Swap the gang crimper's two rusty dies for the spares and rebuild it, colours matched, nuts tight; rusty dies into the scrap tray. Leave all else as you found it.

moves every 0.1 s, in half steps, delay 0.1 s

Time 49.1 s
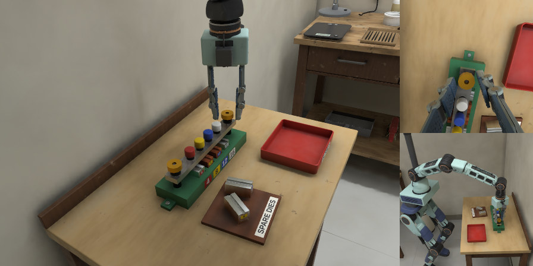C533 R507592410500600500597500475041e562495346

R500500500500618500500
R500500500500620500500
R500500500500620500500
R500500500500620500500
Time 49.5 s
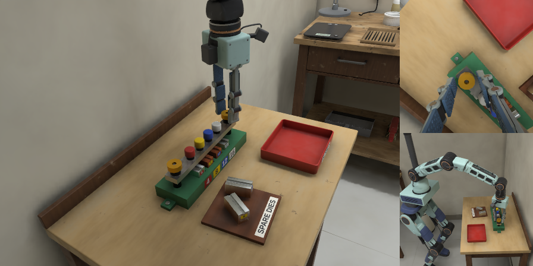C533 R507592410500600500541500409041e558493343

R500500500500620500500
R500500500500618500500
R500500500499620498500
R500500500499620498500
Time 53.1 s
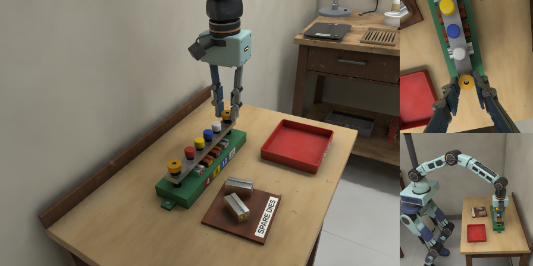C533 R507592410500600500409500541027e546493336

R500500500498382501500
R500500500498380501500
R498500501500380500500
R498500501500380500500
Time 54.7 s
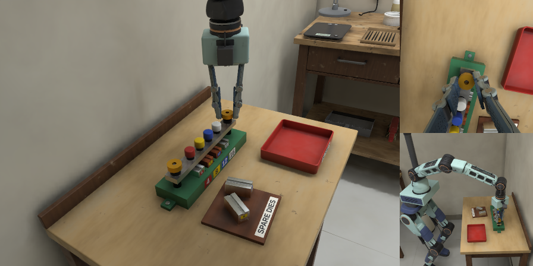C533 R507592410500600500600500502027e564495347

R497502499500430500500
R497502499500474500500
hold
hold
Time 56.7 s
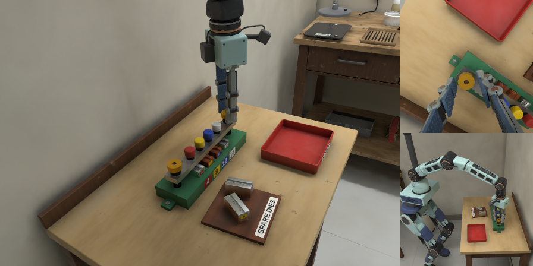C533 R507592410500600500520500402040e557493343

R500500500500620500500
R500500500500618500500
R500500500500618500500
R500500500499618498500
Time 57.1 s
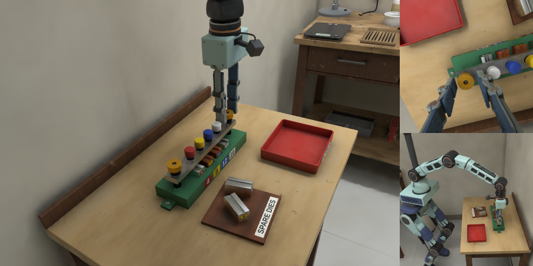C533 R507592410500600500436500423040e553492340

R500500500499620498500
R500500500500620500500
R502500499500622500500
R500500500500620500500
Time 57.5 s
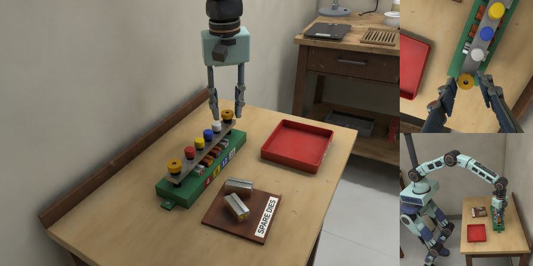C533 R507592410500600499400500502040e548493337

R500500500500620500500
R500500500500620500500
R500500500500620500500
R500500500499618498500
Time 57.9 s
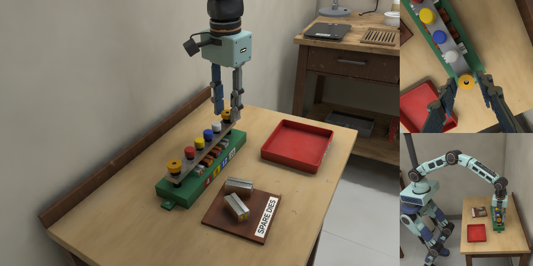C533 R507592410500600499440500580040e544494335

R500500500499618498500
R500500500502620499500
R500502500502622499500
R500500500500620500500
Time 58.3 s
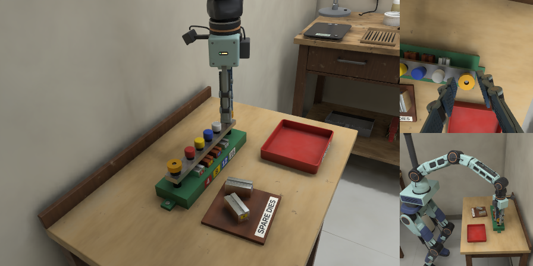C533 R507592410500600500525500597040e540495332

R500500500500610500460
R500500500500570500500
R500500500
hold
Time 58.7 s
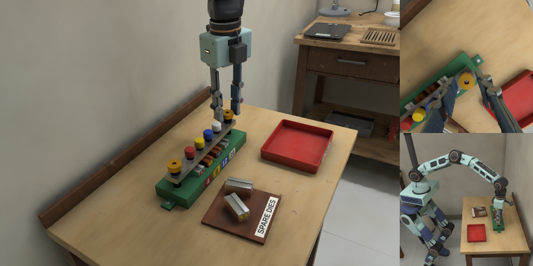C533 R507592409500600500584500555033e537497330

R500500500500500500500
hold
R500500500500492500500
R500500500500450500500
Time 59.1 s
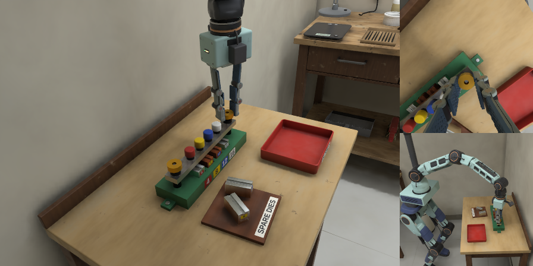C533 R507592410500600500585500553027e537497330

R500500500500404500500
R500500500500384500500
R500500500500380500500
R500500500500380500500
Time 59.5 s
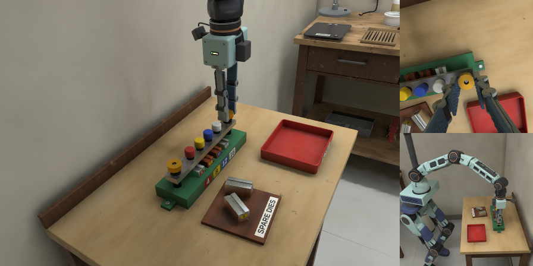C533 R507592410500600500541500591027e539496332

R500500500500382500500
R500500500500380500500
R500500500500380500500
R500500500500380500500
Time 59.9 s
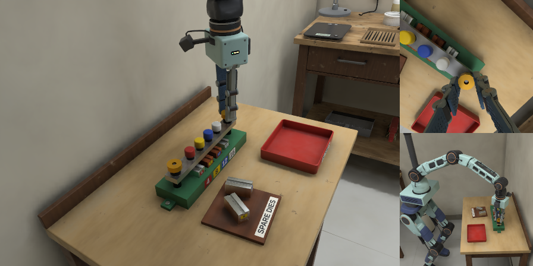C533 R507592410500600500455500589027e543494334

R500500500498380501500
R500500500498380501500
R500500500500378500500
R500500500500380500500
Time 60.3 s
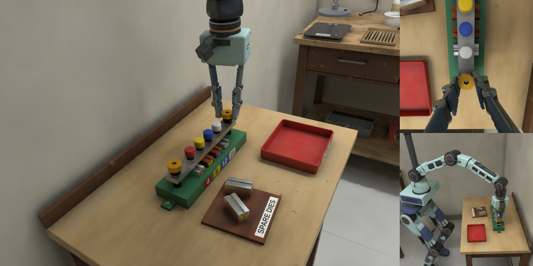C533 R507592410500600500402500520027e548493337

R500500500498380501500
R500500500498382501500
R500500500500382500500
R500500500500382500500
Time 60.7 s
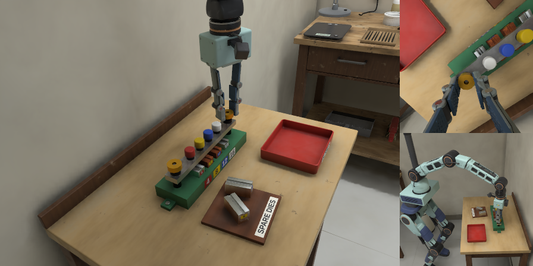C533 R507592410500600500424500435027e552492339

R500500500500380500500
R500500500500378500500
R500500500500380500500
R500500500500382500500
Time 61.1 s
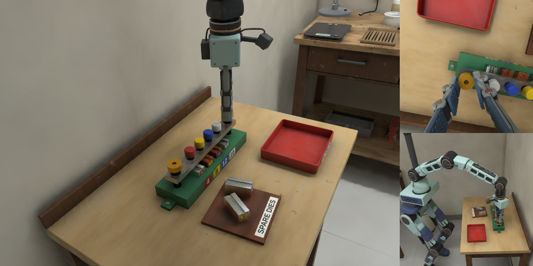C533 R507592410500600500503500400027e557492342

R498500501499380498500
R498500501500380500500
R498500501500380500500
R498500501498382501500
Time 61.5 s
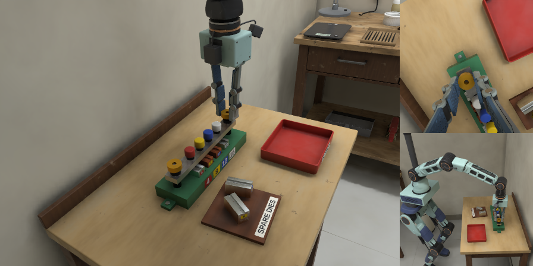C533 R507592410500600500580500440027e561494345

R498500501498380501500
R498500501500382500500
R498500501500388500500
R498500501500430500500
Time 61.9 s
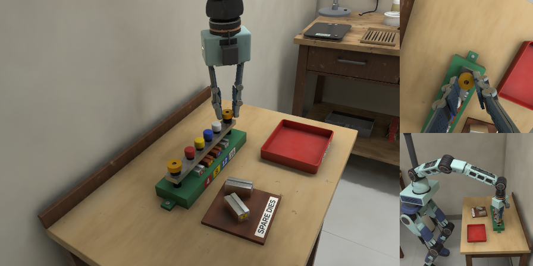C533 R507592410500600500597500524027e565495347

R498500501500474500500
hold
hold
R498500501500500500513
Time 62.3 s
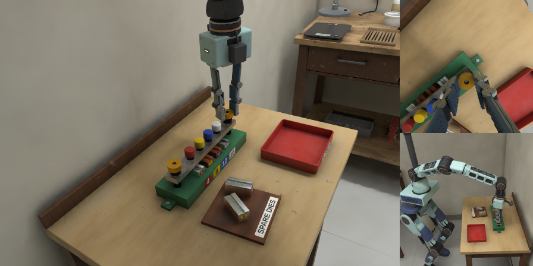C533 R508592410500600500584500554027e566496348

hold
hold
hold
R499500498500510500500
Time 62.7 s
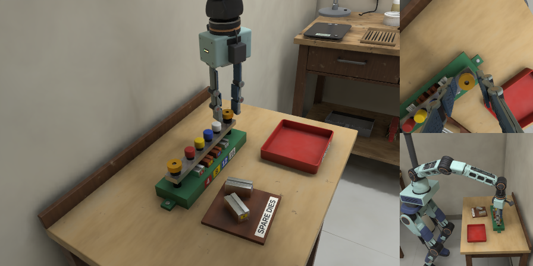C533 R507592410500600500584500554040e566496348

R499500498500550500500
R500500500500594500500
R501500502500616500500
R500500500500620500500
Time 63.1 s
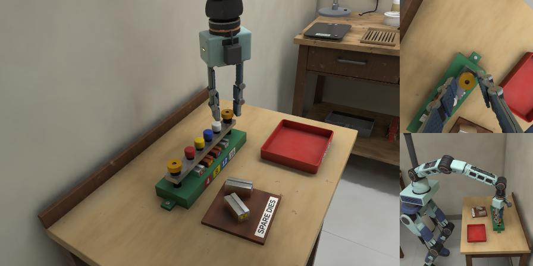C533 R507592410500600500598500520040e564495347

R502500499500620500500
R500500500500620500500
R500500500500620500500
R500500500500620500500
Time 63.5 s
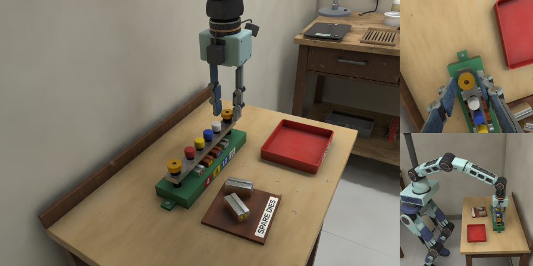C533 R507592410500600500577500436040e560493345

R502500499500620500500
R500500500500618500500
R500500500500620500500
R500500500500620500500
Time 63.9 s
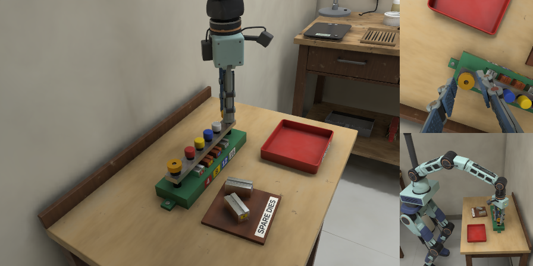C533 R507592410500600500498500400040e556492342

R500500500500618500500
R500500500500618500500
R500500500500620500500
R500500500500620500500
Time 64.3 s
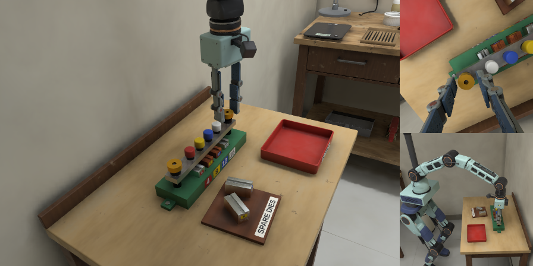C533 R507592410500600500420500440040e552492339

R500500500500620500500
R500500500500618500500
R500500500500620500500
R500500500500620500500
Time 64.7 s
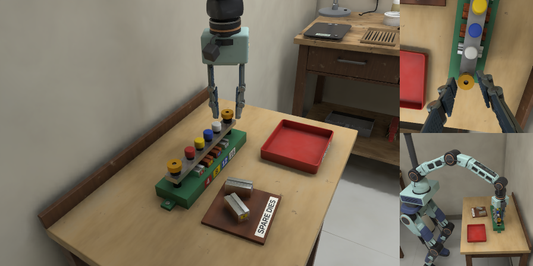C533 R507592410500600500403500524040e547492336

R500500500500618500500
R500500500500620500500
R500502500500618500500
R500500500500620500500
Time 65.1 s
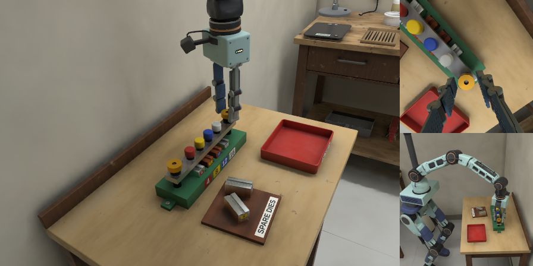C533 R507592410500600500458500591040e543494334

R500500500500620500500
R500500500500620500500
R500500500500620500500
R500500500500610500460
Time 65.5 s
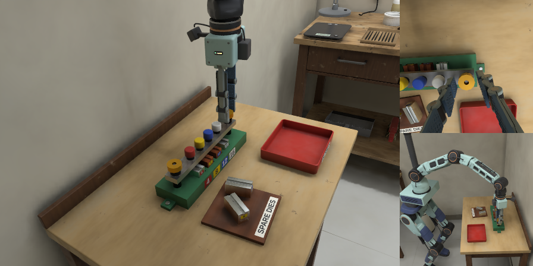C533 R507592410500600500546500589040e539496332

R500500500500570500500
R502500499500526500500
hold
R500500500
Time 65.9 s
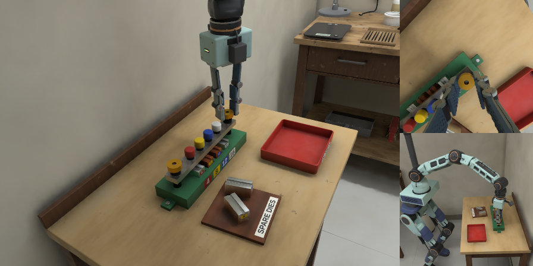C533 R507592410500600500585500553028e537497330

hold
R500500500500490500500
R500500500500452500500
R500500500500410500500
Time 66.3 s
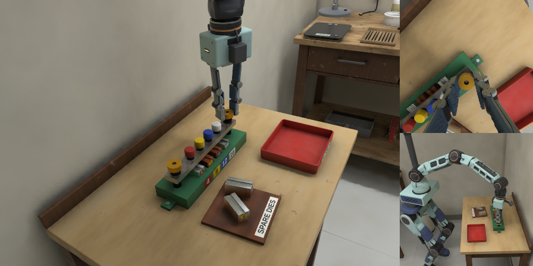C533 R507592410500600500583500555027e537497330

R500500500500390500500
R500500500500386500500
R500500500500384500500
R500500500500386500500
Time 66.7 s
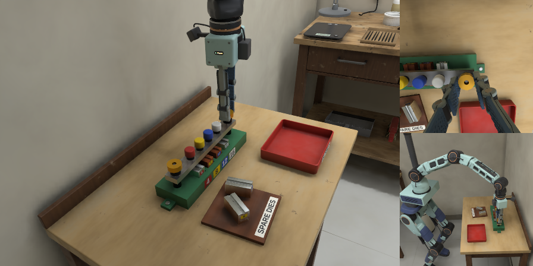C533 R507592410500600500523500597027e540495332

R500500500500386500500
R500500500500386500500
R500500500500386500500
R500500500500386500500
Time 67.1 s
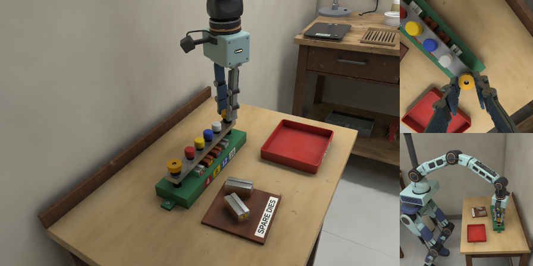C533 R507591410500600500442500581027e544493335

R500500500500388500500
R500500500500386500500
R500500500500384500500
R500500500500386500500
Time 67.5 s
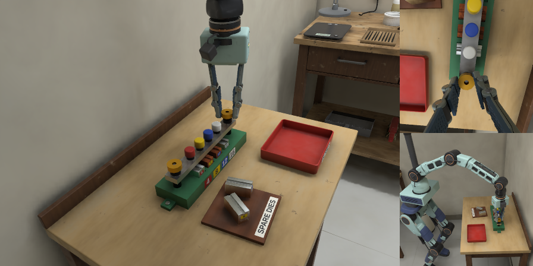C533 R507591410500600500400500510027e548492337

R500500500500386500500
R498500501498384501500
R498500501498386501500
R498500501500386500500
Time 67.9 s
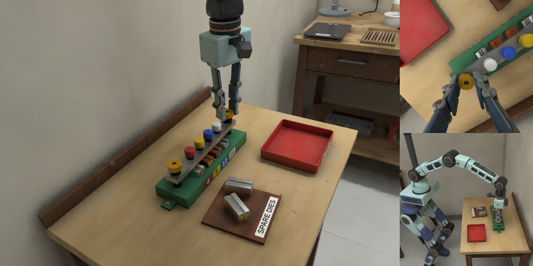C533 R507591410500600500428500431027e552492340

R498500501500386500500
R498500501500386500500
R498500501500384500500
R497500499498386501500
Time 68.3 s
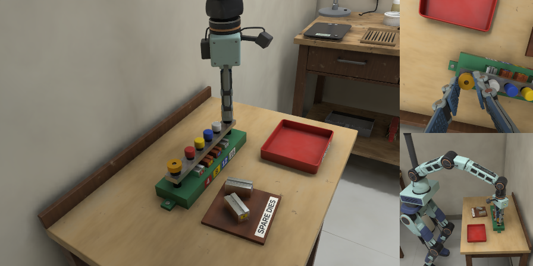C533 R507591410500600500505500400027e556492342

R497500499498386501500
R497500499498384501500
R497500499498384501500
R497498499498386501500
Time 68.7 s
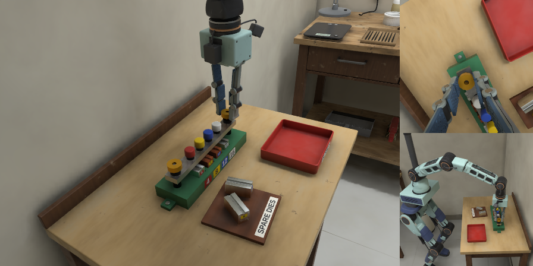C533 R507591410500600500579500438027e561493345

R497496499498386501500
R497496499500388500500
R497494499500404500500
R497492499499422498500
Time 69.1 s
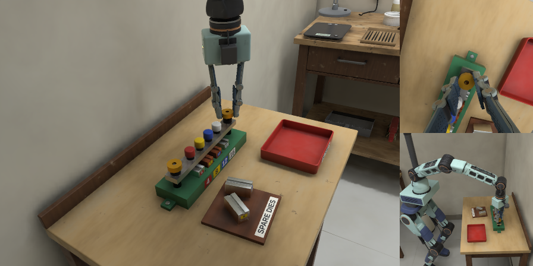C533 R507591410500600500598500518027e564495347

R497490499499430498500
R497490499500452500500e514510510
R499490498500480500500
R500500500
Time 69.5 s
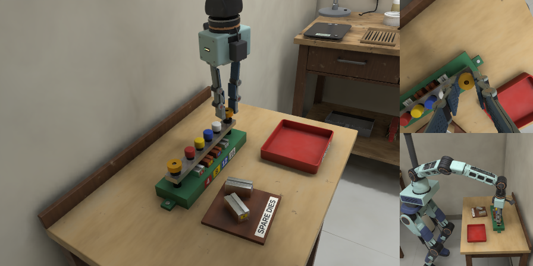C533 R507590410500600500578500563027e567497349

hold
hold
R502490499500512500500
R505474503500532500500
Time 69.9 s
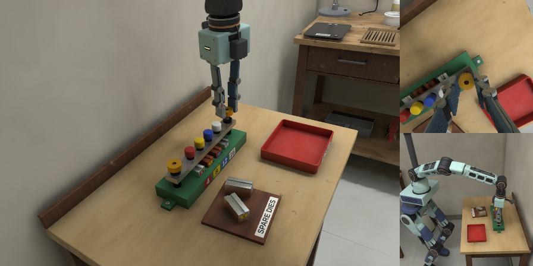C533 R507590410500600500576500564027e567497349

R516472509500560500500
R527484518500586500500
R535502524500600500500
R538512525500606500500
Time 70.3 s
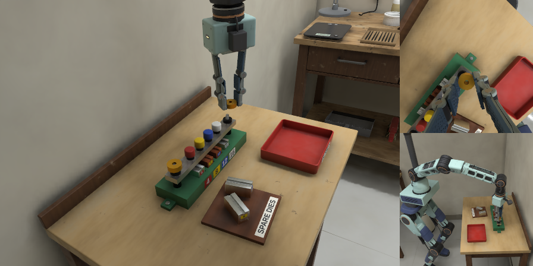C533 R510585412500600500596500527027e567494348

R535520524500606500500
R532526521502606499500
R530530520502606499500
R527532518502606499500
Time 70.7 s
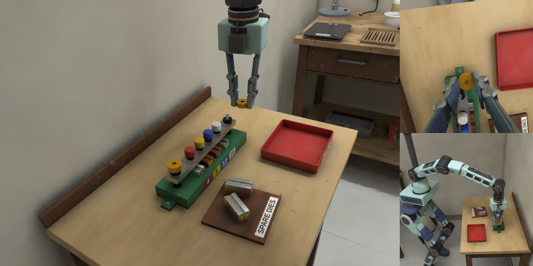C533 R518589417500600499587500451027e568495348

R525534517500604500500
R522538514500606500500
R518540511500606500500
R514540510502606499500
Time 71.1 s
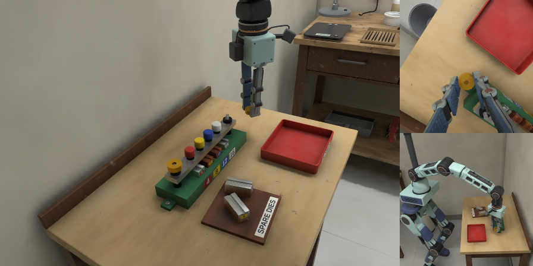C533 R524597421500600499525499403027e566498349

R509542508502596499500
R505540503500578500500
R503534501500550500500
R500528500
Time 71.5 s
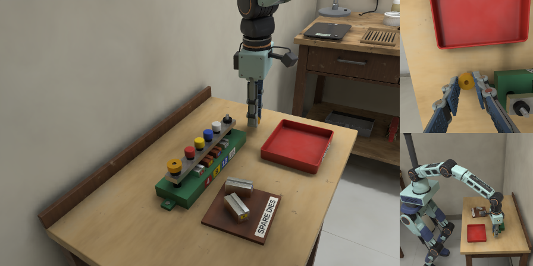C533 R526606422500600500457500410027e563502350

R500518500
R500508500500500500517
hold
R500504500
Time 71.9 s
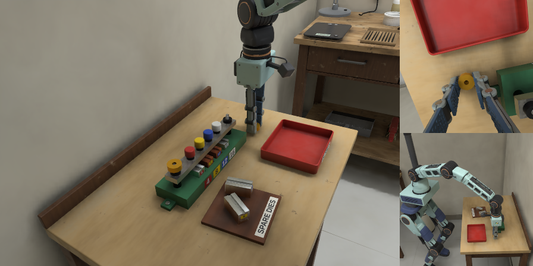C533 R526610422500600500449500414028e562504350

hold
hold
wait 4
R502502499
hold
